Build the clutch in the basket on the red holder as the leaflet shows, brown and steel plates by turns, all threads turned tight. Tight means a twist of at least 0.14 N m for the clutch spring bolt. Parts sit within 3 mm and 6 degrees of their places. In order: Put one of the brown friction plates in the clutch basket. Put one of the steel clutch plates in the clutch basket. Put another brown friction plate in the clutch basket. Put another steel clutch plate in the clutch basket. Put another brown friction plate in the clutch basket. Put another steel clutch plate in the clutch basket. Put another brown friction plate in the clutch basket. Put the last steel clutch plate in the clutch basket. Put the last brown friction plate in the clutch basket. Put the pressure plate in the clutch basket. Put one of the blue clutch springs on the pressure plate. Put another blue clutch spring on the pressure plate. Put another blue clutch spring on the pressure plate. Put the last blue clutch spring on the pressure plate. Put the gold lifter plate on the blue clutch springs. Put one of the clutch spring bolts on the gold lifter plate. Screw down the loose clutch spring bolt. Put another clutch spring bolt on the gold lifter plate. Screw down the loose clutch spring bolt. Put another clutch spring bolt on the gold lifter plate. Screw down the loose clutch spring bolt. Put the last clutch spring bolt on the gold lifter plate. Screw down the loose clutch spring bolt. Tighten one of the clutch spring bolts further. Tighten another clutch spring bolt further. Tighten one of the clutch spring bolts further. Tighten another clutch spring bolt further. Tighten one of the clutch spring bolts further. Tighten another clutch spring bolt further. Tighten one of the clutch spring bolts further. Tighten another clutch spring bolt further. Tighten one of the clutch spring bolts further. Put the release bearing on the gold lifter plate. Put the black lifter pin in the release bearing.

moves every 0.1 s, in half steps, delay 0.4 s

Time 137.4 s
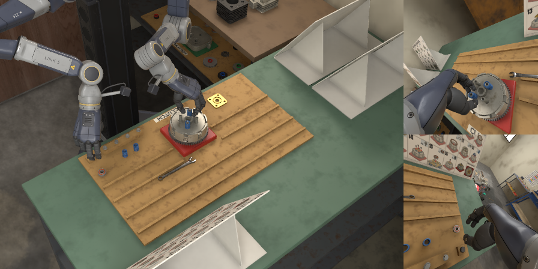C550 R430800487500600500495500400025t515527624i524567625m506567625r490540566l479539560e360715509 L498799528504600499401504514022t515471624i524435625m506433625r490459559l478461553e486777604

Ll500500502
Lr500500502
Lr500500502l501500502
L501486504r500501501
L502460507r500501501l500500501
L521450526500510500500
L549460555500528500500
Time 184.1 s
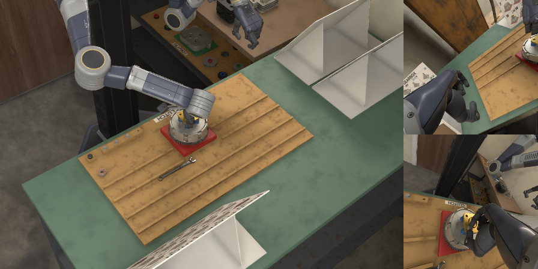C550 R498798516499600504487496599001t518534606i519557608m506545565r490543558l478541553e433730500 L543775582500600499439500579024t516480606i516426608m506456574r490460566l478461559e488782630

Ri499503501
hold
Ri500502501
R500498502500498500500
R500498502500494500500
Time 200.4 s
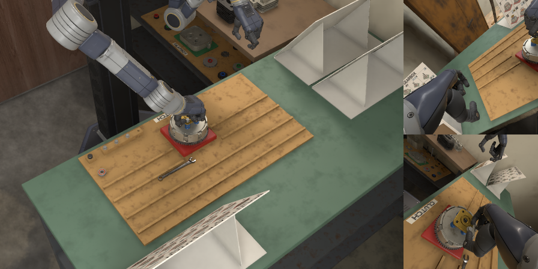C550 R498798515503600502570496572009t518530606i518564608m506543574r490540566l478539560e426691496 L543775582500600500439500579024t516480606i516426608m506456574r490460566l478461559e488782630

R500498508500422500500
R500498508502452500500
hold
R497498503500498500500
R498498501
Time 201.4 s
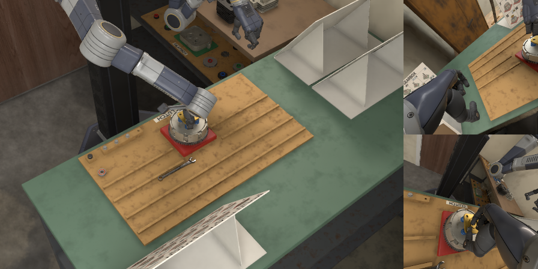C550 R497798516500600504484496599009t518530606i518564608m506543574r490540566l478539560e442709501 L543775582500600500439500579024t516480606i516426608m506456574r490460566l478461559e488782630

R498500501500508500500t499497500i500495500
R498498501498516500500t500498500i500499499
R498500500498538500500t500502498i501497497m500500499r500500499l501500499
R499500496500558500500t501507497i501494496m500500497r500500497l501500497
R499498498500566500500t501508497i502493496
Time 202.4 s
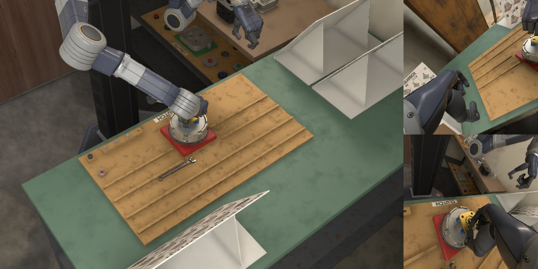C550 R498798516501600503531497595000t518535605i520556608m506543571r490540563l479539557e431707496 L543775582500600500439500579024t516480606i516426608m506456574r490460566l478461559e488782630

R496500501500570500500
R495500503500568500500m500500497r500501498l500501498
R495500503500568500500
R497500503500568500500
R497500503500568500500m500501499r499501499l500501499
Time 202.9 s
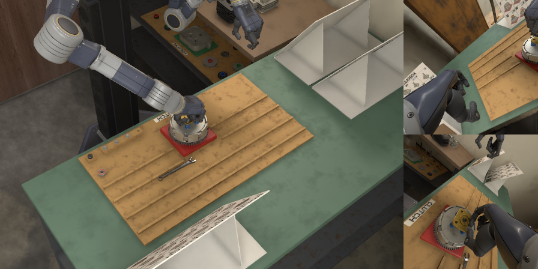C550 R498798515503600502579497561000t518535606i521556608m506544567r490540559l479539553e418699493 L543775582500600500439500579024t516480606i516426608m506456574r490460566l478461559e488782630

R497500503500568500500e556470524
R497500503500568500500e543490517
R497500503500568500500t502508496m500501499r500502499l500501500e536508511
R497500503500568502500e523530499
R497500503500568502500e511550490
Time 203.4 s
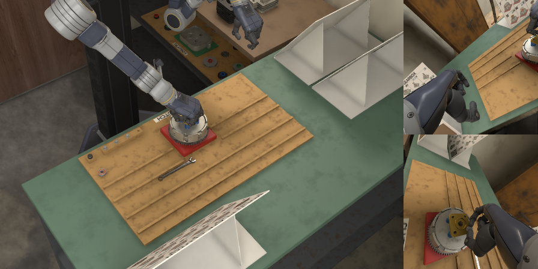C550 R497798515504600500600496493000t518535606i521555608m506544563r490541557l478541551e427685498 L543775582500600500439500579024t516480606i516426608m506456574r490460566l478461559e488782630

R497500505500570502500
R497502505500570502500
R499502506500568502500
R499502506500568500500e544534515
R499502506500570500500
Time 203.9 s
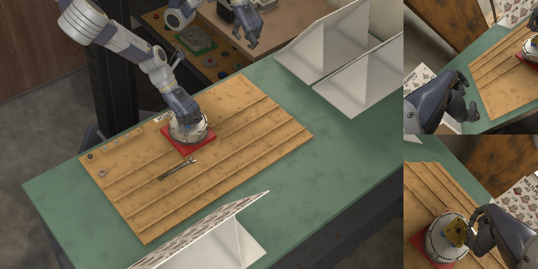C550 R497798514503600498575496434000t518535606i521555608m506545562r490543556l478542551e433690499 L543775582500600500439500579024t516480606i516426608m506456574r490460566l478461559e488782630

R501502506500570500500e544536521
R501502506500568500500
R501502504500568500500e536534521
R501500504502570500500
R503500505502570500500
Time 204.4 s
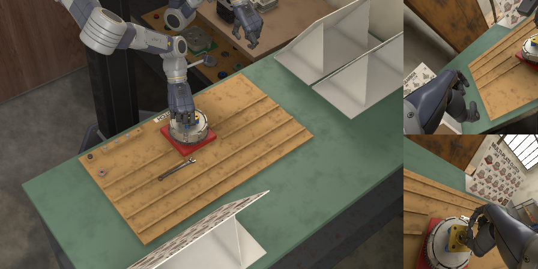C550 R496798515501600497518496402000t518535606i521555608m506545562r490543556l478542551e443700502 L543775582500600500439500579024t516480606i516426608m506456574r490460566l478461559e488782630

R503502505500570500500e528532521
R503502503500568500500
R503500503500568500500
R501500502500566500500
R502500500500544500500e510514511
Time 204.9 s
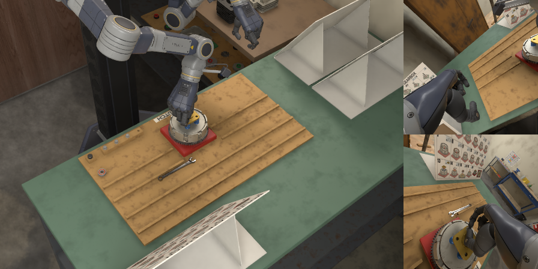C550 R496798516498600497454497411000t518535606i521555608m506545562r490543556l478542551e451709507 L543775582500600500439500579024t516480606i516426608m506456574r490460566l478461559e488782631

hold
hold
hold
Rt502506497i499493495
R500500500500498498500t501502499i500497498
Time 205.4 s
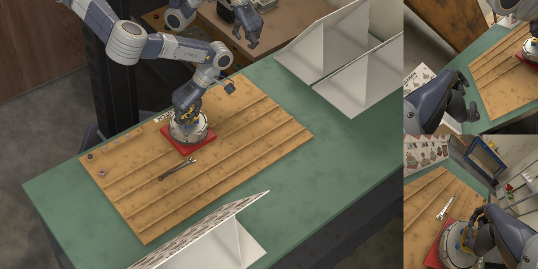C550 R496798516497600498416496446000t518535606i521555608m506545562r490543556l478542551e455716510 L543775582500600500439500579024t516480606i516426608m506456574r490460566l478461559e488782630

R500500500500490498500t500499500i500501500
R500500500500476500500t500498500i501502500
R500500500500450500500t500496500i501503500
R500500502500428500500t500495500i501504500e487470487
R498500501500418500500t500497500i499507500m500499505r500499502l500499501
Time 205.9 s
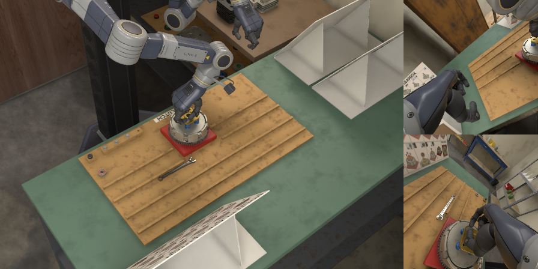C550 R496798516497600498417497445000t518535606i521555608m506545562r490543556l478542551e455715510 L543775582500600500439500579024t516480606i516426608m506456574r490460566l478461559e488782630

R496498499500416500500i498505500m500499506r500498506l501498505e478462482
R496498499500416500500i498503500m500500506r500499504l500499504
R498498500500416500500t499501501i498501500m500500506r500497504l501498504e468458480
R498500500500416500500i498500500m500499505r500498504l501498503e451478472
R498500500500418498500m500499504l501499503
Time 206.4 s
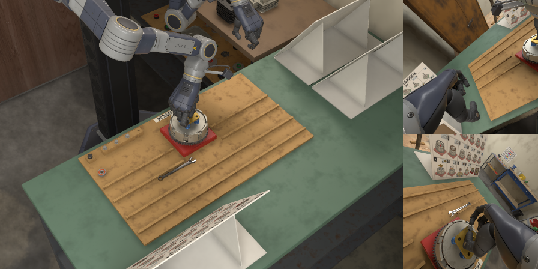C550 R496798516498600497462497408009t518530606i521562608m506544565r490542557l478541552e453710507 L543775582500600499439501579024t516480606i516426608m506456574r490460566l478461559e489783630

R498500500500418498500e423492463
R500498498500416498500r500500502e428480473
R500498498500416498500l500500501e440462484
R500498500500416498500r500501501
R500498500500418498500r500501501e456462496
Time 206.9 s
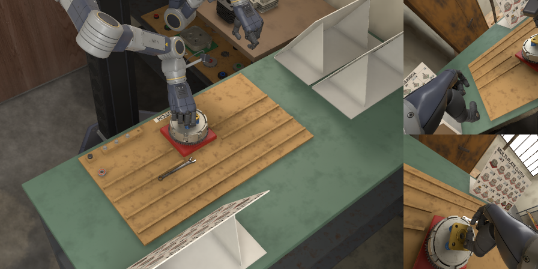C550 R496798515501600497541497409008t517530607i518564608m506543573r490539564l479538558e441701500 L543775582500600499439500579024t516480606i516426608m506456574r490460566l478461559e488782630

R500498498500418498500
R502498499502416500500
R503498497500416500500
R502498499500418498500
R502498499502418499500
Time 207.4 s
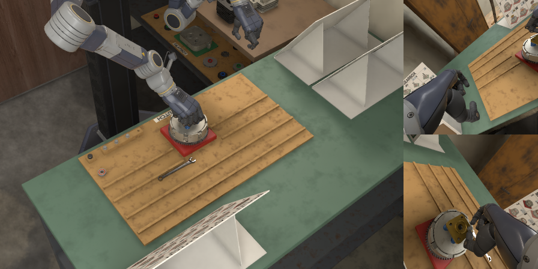C550 R497798515503600498594497467008t517531607i518564608m506543574r490540566l479539559e425692496 L543775582500600499439500579024t516480606i516426608m506456574r490460566l478461559e488782630

R504498501502416499500e513524497
R503498503502416500500e508546492
R501498504500416500500e509566490
R500498502500416500500e520574494
R498500501500418502500
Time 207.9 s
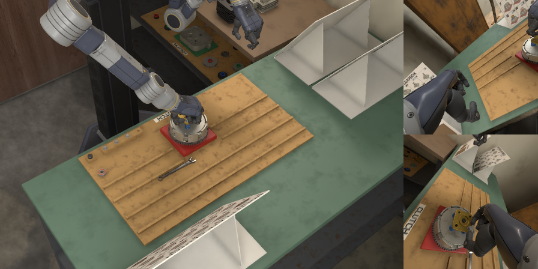C550 R497798515503600501589497545008t517531607i518564608m506543574r490540566l479539559e424689496 L543775582500600500439500579024t516480606i516426608m506456574r490460566l478461559e488782630

R497500503500418502500
R500498508500416502500e570544525 Le500502498
R500498508500422502500e563540528
R499498506502452500500
R499498504502484500500
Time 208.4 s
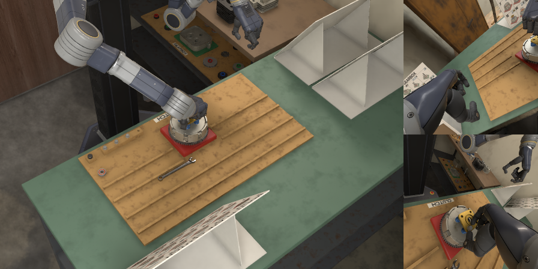C550 R497798515502600503536497593008t517531607i518564608m506543574r490540566l479539559e429703495 L543775582500600500439500579024t516480606i516426608m506456574r490460566l478461559e488782630

hold
hold
Rt500504500i500496500
Rt500505500i500495500
R500500502498502500500i500495500
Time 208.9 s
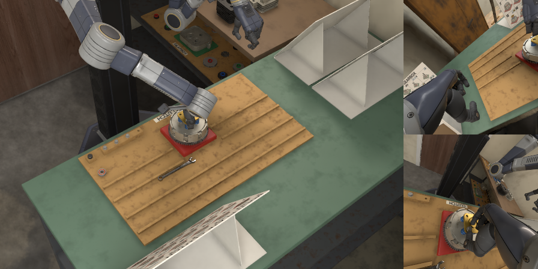C550 R497798516500600504483496599008t517531607i518564608m506543574r490540566l479539559e441710500 L543775582500600500439500579024t516480606i516426608m506456574r490460566l478461559e488782630

R498500501498504500500i501495500
R498498501500508500500t500497500i501495500
R498498501500514500500i500495500
R498498500500536500500t500500498i500498498
R499500498500558500500t501505497i501496496m500500498r500500497l500501498
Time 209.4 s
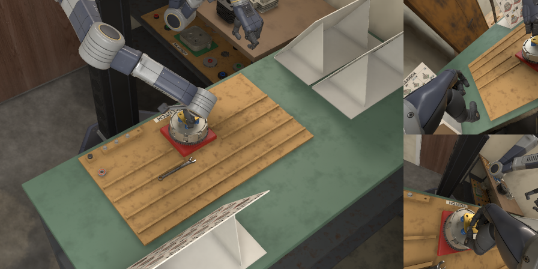C550 R497798516500600503485497599001t517535607i518559608m506543574r490540566l479539559e441710500 L543775582500600500439500579024t516480606i516426608m506456574r490460566l478461559e488782630

R499500498500568500500t501508496i501493495m500500497l501500497
R499498498500570498500t501507497i501493496m500500497r500500497l501501497
R497498497500570498500t501508497i502492496m500500497r500500497l501501497
R496498499500570500500i502491495m500500497r500500497
R496498499500570500500m500500497r500500497l500500498
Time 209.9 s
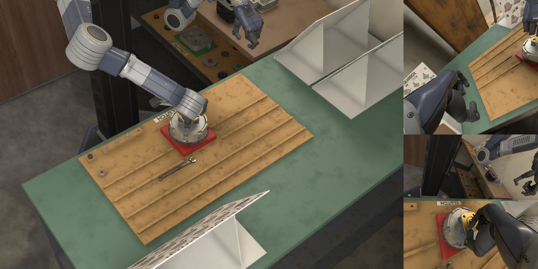C550 R497798516500600503511497599000t517534605i519556608m506543573r490540565l479539559e434709497 L543775582500600499439500579024t516480606i516426608m506456574r490460566l478461559e488782630

R496500499500570500500m500500497r500500497l500500498
R496500501500570500500
R496500501500570500500m500500497r500501498l500501498
R496500501500570500500
R497500503500570500500
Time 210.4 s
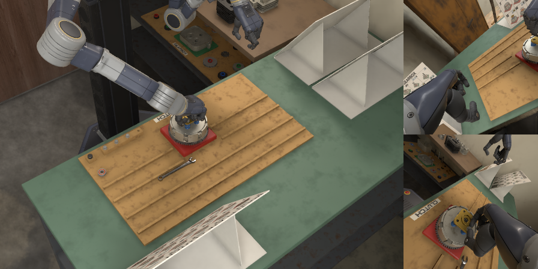C550 R498798515502600502575497566000t518536606i519556608m506544568r490540560l479540554e419702493 L543775582500600500439500579024t516480606i516426608m506456574r490460566l478461559e488782630

R497500503500570498500m500501498r499501499l500501499
R497498503500570498500e554472523
R498498501500570500500e541492516
R498500501500570502500r500501499e533514508
R497500503500570502500e517536496
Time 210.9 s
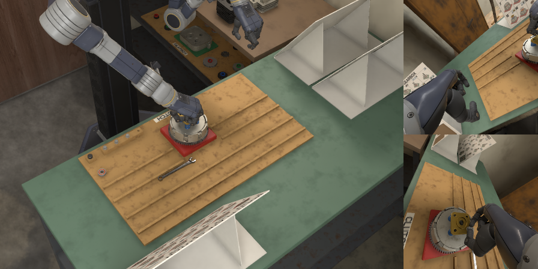C550 R497798515503600501600497506000t518536606i519556608m506544564r491541558l479541552e423688496 L543775582500600500439500579024t516480606i516426608m506456574r490460566l478461559e488782630

R497500503500568502500e505558487
R497500503500568502500e513564491
R497500503500570502500
R497500503500570500500e544540513
R497500505500570500500
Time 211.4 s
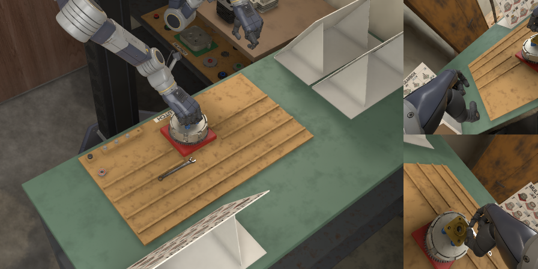C550 R497798515504600499585496448000t518535606i519556608m506545563r490542556l478542551e432688499 L543775582500600499439500579024t516480606i516426608m506456574r490460566l478461559e488782630

R499500506500568500500e545536519
R499500504500568500500
R499500504500570500500e539536520
R499500504500570500500
R499500504500568500500e528534519
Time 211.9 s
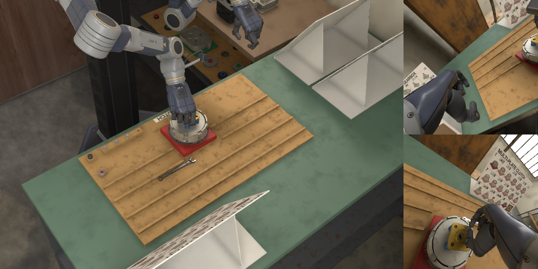C550 R496798515501600497535497407000t518535606i519556608m506545563r490542556l478542551e440701500 L543775582500600500439500579024t516480606i516426608m506456574r490460566l478461559e488782630

R501500504500568500500
R501500504500568500500e526530521
R501500504500568500500
R501500502500568500500
R500500502500564498500e513522513
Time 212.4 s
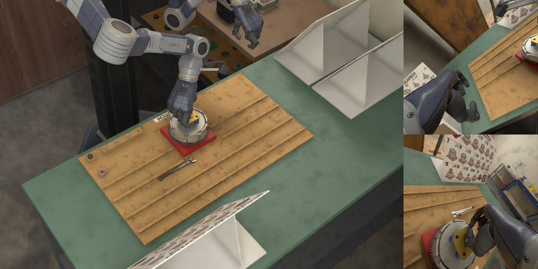C550 R496798515499600497464497407000t518535606i519556608m506545563r490542556l478542551e449710505 L543775582500600500439500579024t516480606i516426608m506456574r490460566l478461559e488782631

R500500502500540498500
hold
hold
Rt500506497i501493496
R500500500500496500500t500502499i500498499
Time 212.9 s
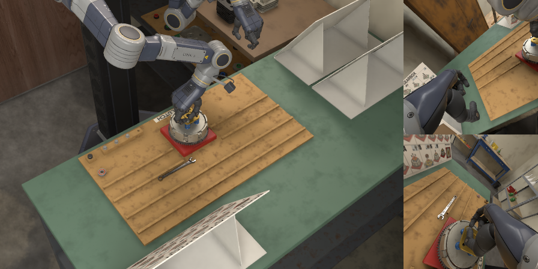C550 R496798516497600498419497442000t518535606i519556608m506545563r490542556l478542551e454718510 L543775582500600500439500579024t516480606i516426608m506456574r490460566l478461559e488782630

R500500500500488500500t500499500i500501500
R500500500500476500500t500498500i500502500
R500500500500452500500t500495502i500504500
R498498500500428500500t500495501i500505500e485468484
R496498499500418500500t500497500i499506500m500499505r500499502l500498504
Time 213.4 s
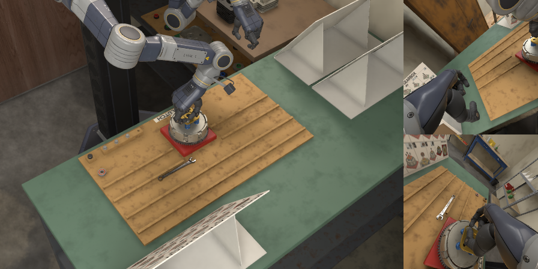C550 R496798516497600498417497445000t518535606i519556608m506545563r490542556l478542551e454718510 L543775582500600500439500579024t516480606i516426608m506456574r490460566l478461559e488782630

R496498499498416500500m500498507r500498506l500499503
R498500500500416498500m500499508r500500505l501498506e470462478
R498500500500416500500m500500506r500500503l501499504
R498498500500416500500m500501504r500500502l500500503e460460478
R498498500500418498500r500500502l500500502
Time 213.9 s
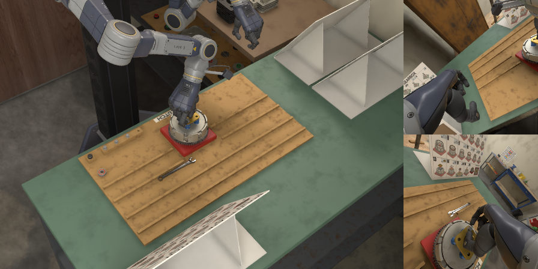C550 R496798516498600497461497408008t518530606i519563608m506544566r490542558l478540553e451713507 L543775582500600499439500579024t516480606i516426608m506456574r490460566l478461559e488782630

R498498500500418498500r500500502l500500502e431478469
R498498500500416500500r500500502e436470476
R499498498500416500500e442454484
R500498498500418498500r500499501e447458489
R502498500500418498500r500499501
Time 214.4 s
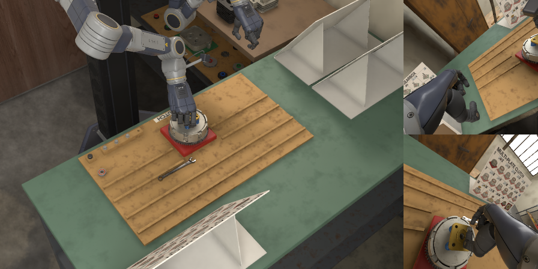C550 R496798515501600497540497409009t518530606i518564608m506544574r490541563l478539558e441702500 L543775582500600499439500579024t516480606i516426608m506456574r490460566l478461559e488782630

R502498499500416498500
R502498499502416499500
R502498499502418499500
R502498499500418500500
R502498499500418500500e514506501
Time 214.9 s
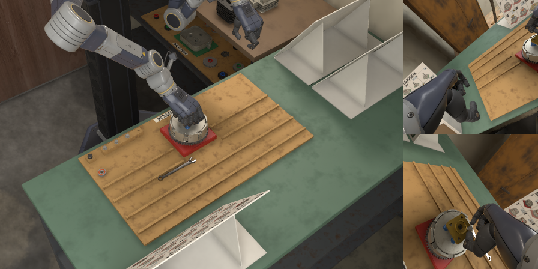C550 R497798515503600498594497466009t518530606i518564608m506544574r490540566l478539559e425692496 L543775582500600499439500579024t516480606i516426608m506456574r490460566l478461559e488782630

R504496501502416499500e509526496
R501498504502416499500e506548491
R501500504502416500500e509568490
R500500502500416502500e520576494
R498500501500418502500
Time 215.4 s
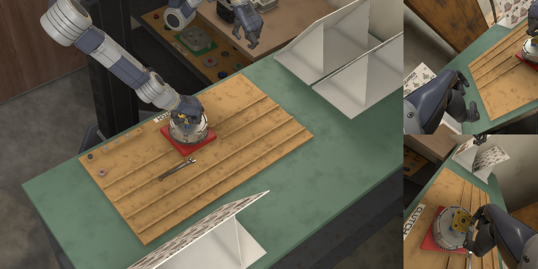C550 R497798515503600500593497537009t518530606i518564608m506544574r490540566l478539559e424688496 L543775582500600500439500579024t516480606i516426608m506456574r490460566l478461559e488782630

R499500504500418502500
R500498508500416500500
R500498508502422500500i499499499e567540528
R499498506501452502500e539530520
R497498503500484502500
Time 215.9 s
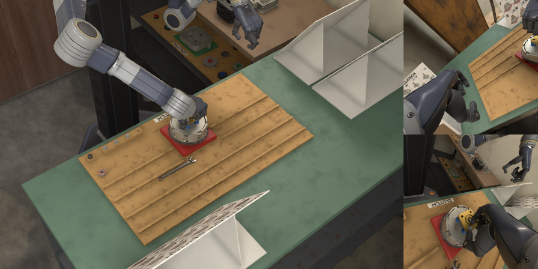C550 R497798515501600503530497595009t518530606i518564608m506544574r490540566l478539559e428704495 L543775582500600500439500579024t516480606i516426608m506456574r490460566l478461559e488782630

hold
hold
hold
hold
Rt500505500i501495500
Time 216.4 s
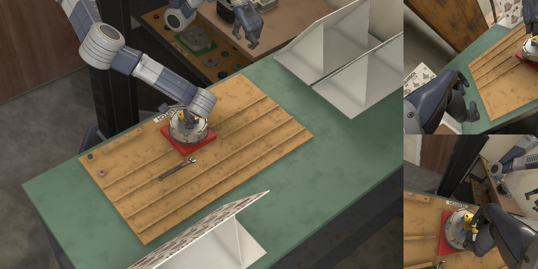C550 R497798516499600504484496599009t518530606i518564608m506544574r490540566l478539559e441710500 L543775582500600500439500579024t516480606i516426608m506456574r490460566l478461559e488782630

R498500501
R498500501500502500500i501495500
Ri500495500
R498498501500506500500i500495500
R500498502500516500500t499496500i500495500
R500500500498538500500t500499499i500499499
R499500498499558498500t500503498i501497497m500500499r500500499l501500499
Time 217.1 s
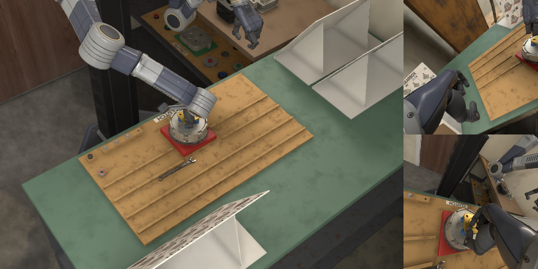C550 R497798516499600503485497599002t518535606i519559608m506544574r490540566l478539559e441710500 L543775582500600500439500579024t516480606i516426608m506456574r490460566l478461559e488782630

R497498495500568498500m500500497r500500497l501500497
R497498497500570500500t501505499i501495498
R497498497500570500500t501505498i501494497m500500497r500500497l500500497
R496500499500570498500t501506498i501493497m500500497r500500497
R496500499500570498500t501506497i501492496m500500497l500500498
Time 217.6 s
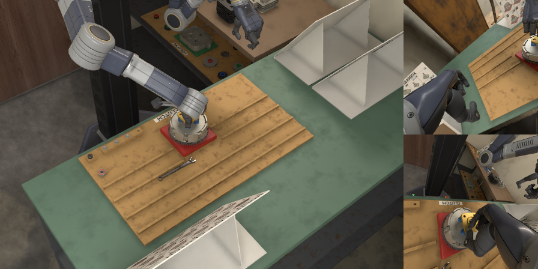C550 R498798516500600503512497599001t518534606i519556608m506544574r490540566l479539559e434709497 L543775582500600499439500579024t516480606i516426608m506456574r490460566l478461559e488782630

R496500499500570500500t501507497m500500497r500501497l500501498
R496500499500570500500i502491495m500500497l501501498
R496500501500570500500t501508496m500500497r500501498l500501498
R496500501500570500500m500500497r500501498l500501498
R495500503500568500500
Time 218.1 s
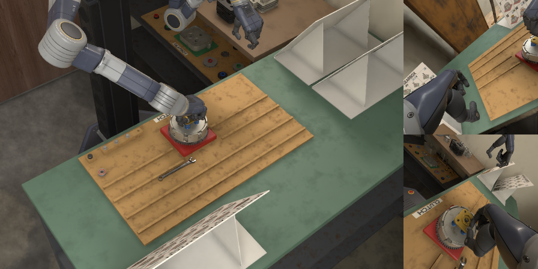C550 R498798516502600502571497571000t518535606i518556608m506544568r490540561l479539555e418702493 L543775582500600499439500579024t516480606i516426608m506456574r490460566l478461559e488782630

R497500503500566500500
R497500503500564500500i501490494m500501499r499501499l500501499e554472523
R497500503500566500500e538494513
R497500503500568500500e528510505
R497500503500568500500e521530499
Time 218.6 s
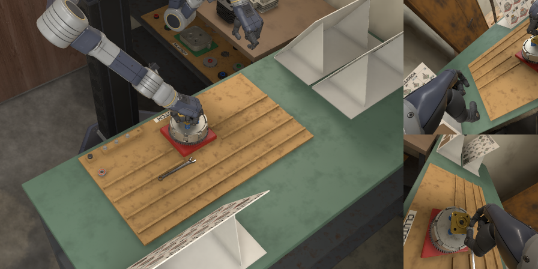C550 R497798515503600501598497519000t518535606i519556608m507544564r490541558l478541552e423688496 L543775582500600500439500579024t516480606i516426608m506456574r490460566l478461559e488782630

R497500503500570502500e505552487
R497500503500570502500e507564487
R497500505500568502500
R497500505500568502500
R497500505500570500500e546534515
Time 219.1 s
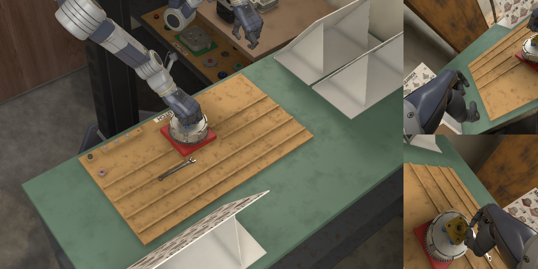C550 R497798515504600499590496457000t518535606i518555608m507545563r490542556l478542551e432687499 L543775582500600500439500579024t516480606i516426608m506456574r490460566l478461559e488782630

R499500506500570500500
R499500506500568500500e544534521
R499500506500568500500
R499500504500570500500
R501500504500570500500e530534520
